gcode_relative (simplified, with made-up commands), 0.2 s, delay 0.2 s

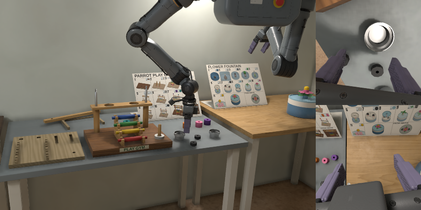R 408 -257 435, 47 17 -87, 34 -94 0, 94. L 163 208 71, 0 0 -100, 94 -34 0, 82. Base. Camera -1279 653 615, 94 -19 -28, -19 -98 3

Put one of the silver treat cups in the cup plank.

T2 G91 G1 X9.4 Y-47.7 Z0.1
